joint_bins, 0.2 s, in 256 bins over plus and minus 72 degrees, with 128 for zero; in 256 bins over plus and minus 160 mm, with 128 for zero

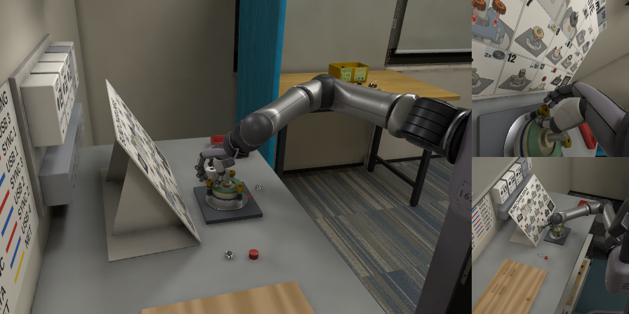R joints 119 87 57 110 -134 -90 96, 444 -461 76, 4 -12 -99, 32 -94 13, 26, tips 13 20 104, 20 59 105, 5 59 105, -8 34 55. Torso joints 662. Base. Camera 872 263 546, -51 -74 -43, -83 56 4

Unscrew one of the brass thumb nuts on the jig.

128 127 128 127 128 128 129 84 128 128 128 128 128 128 128 128 128 128 128 128 128 128 128 128
